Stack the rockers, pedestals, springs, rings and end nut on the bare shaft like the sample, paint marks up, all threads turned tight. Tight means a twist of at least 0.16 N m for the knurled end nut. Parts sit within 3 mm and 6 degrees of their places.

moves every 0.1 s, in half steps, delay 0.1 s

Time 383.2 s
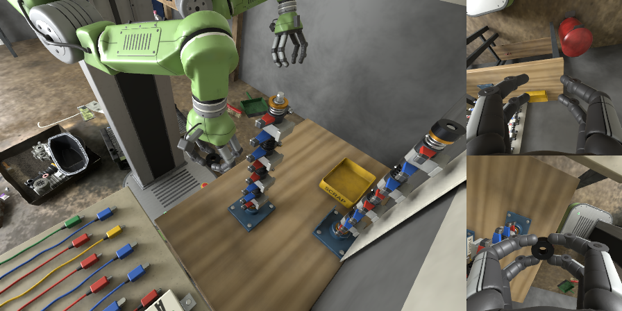C549 R493594329501600499409501541013t519484630i518513631m482511631r482485632e423543363 L555587442523589461586500551050t519533647i518467647m482467647r482533647e471547438

R538384541501462501500m500491495r500513493
R539384540501462501500t500504498i500489494
R541382533501462501500e544410497 Le500502500
R546382520501462501500
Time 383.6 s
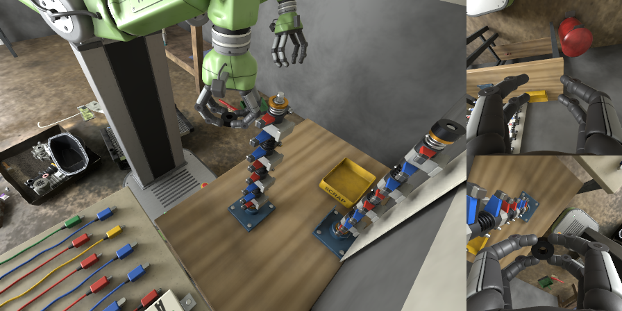C549 R502567338500600500401500511013t519484630i518513631m482511631r482485632e432527362 L555587442522589461586500551050t519533647i518467647m482467647r482533647e471547438

R551388496501464501500
R558400474500466500500
R555418457501474499500t500503498m500492496r500512494
R546442452501482499500
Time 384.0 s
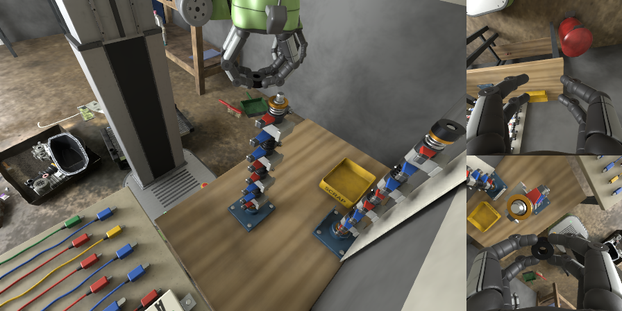C549 R513548336500600500401500489013t519484630i518513631m482511631r482485632e442514359 L555587442523589461586500551050t519533647i518467647m482467647r482533647e471547438

R530462459500490500500i500490494
R517476471499494499500
R505488487
hold
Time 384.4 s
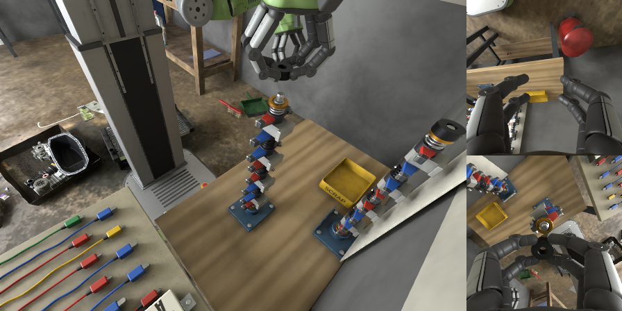C549 R519541328499600501402499482013t519484629i518513631m482511631r482485632e451505354 L555587442523589461586500551050t519533647i518467647m482467647r482533647e471547438

hold
hold
hold
hold
